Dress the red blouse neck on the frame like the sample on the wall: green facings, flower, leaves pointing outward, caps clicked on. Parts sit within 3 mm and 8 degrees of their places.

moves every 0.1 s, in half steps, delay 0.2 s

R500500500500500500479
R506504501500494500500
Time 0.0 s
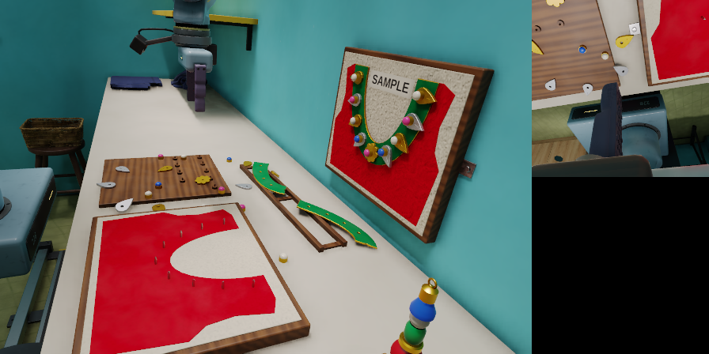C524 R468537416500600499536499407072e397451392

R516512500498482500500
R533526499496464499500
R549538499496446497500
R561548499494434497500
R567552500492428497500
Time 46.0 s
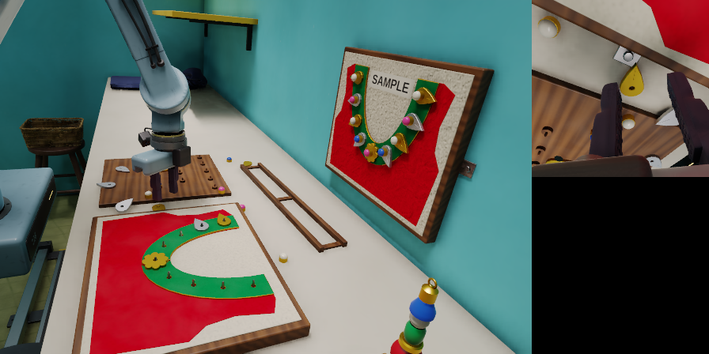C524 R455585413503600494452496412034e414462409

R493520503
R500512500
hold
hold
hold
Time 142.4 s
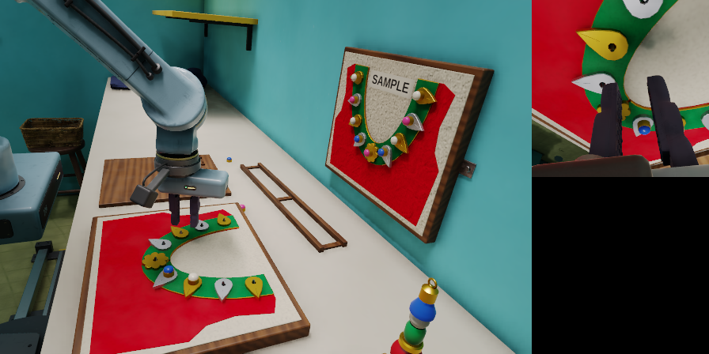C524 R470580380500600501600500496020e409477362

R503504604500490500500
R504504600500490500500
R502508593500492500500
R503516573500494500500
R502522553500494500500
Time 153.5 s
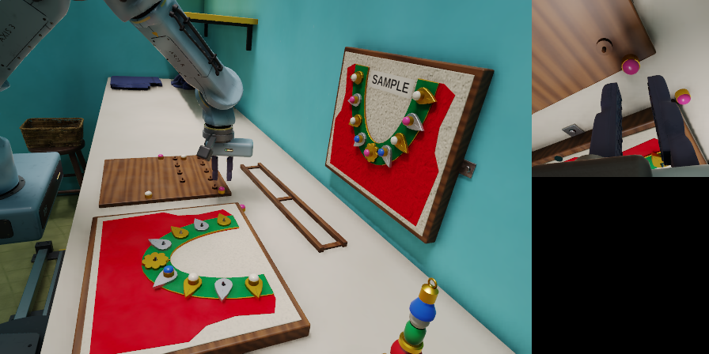C524 R479587433500600500600500505020e432484390

R502516500
R500508500
hold
hold
R500500500500500500480
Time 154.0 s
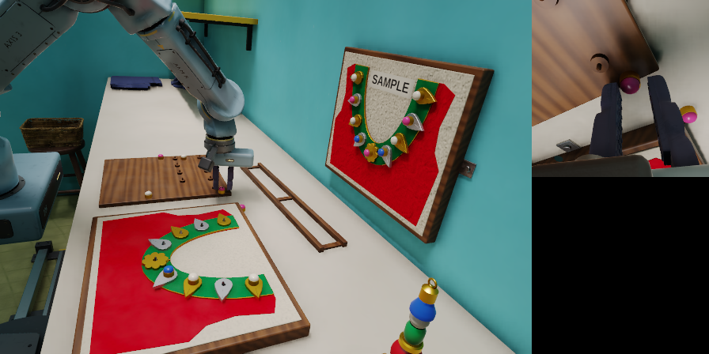C524 R479592433500600500600500505020e434486391

hold
hold
hold
hold
hold
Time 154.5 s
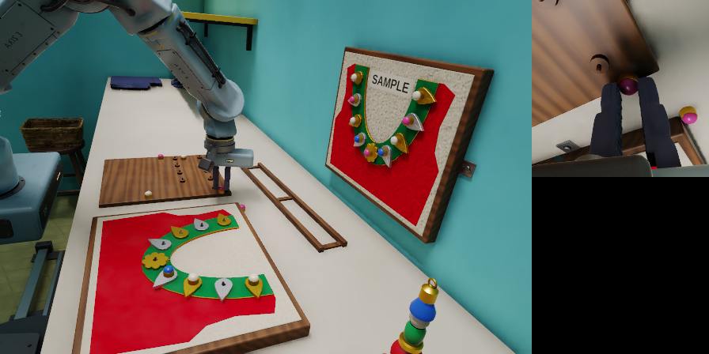C524 R479592433500600500600500505013e434486391

R500492500
R500482498
R501468492
R501460480
R504464456
R508476428
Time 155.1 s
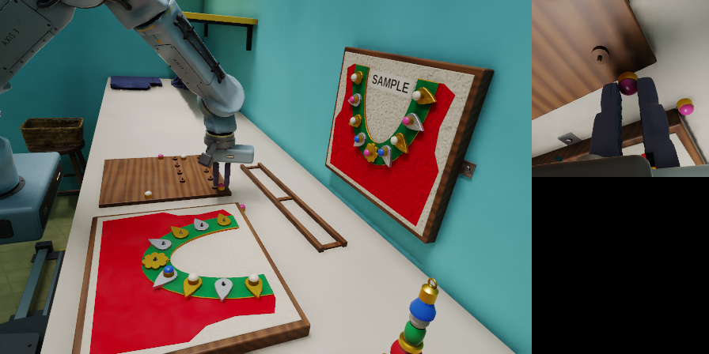C524 R480587432500600500600500505013e430483389

R512490407e478500442
R513498397500502500500e479508436
R514500391
R514500391
R514500389500502500500
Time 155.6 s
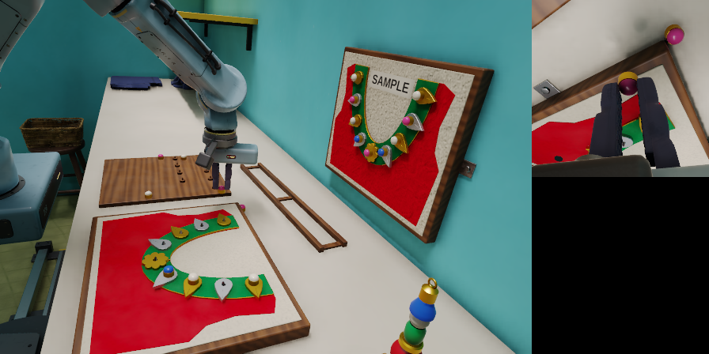C524 R482583409500600500600500504013e424482375

R514500389
R514500389
R514500389
R514500391500502500500e485526449
R514500393
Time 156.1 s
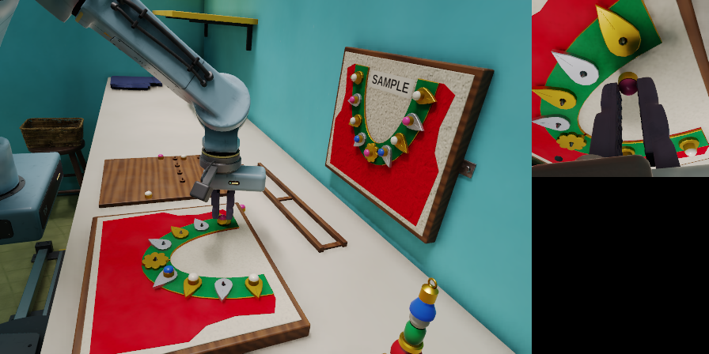C524 R486583379500600501600500503013e419486362

R513502397
R512502407
R508502432
R504502456
R503502480
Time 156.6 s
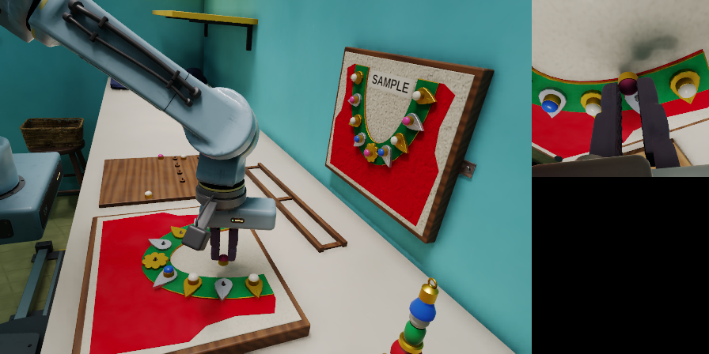C524 R489583352500600501600500502013e416493352

hold
hold
hold
hold
R500504500502502500500
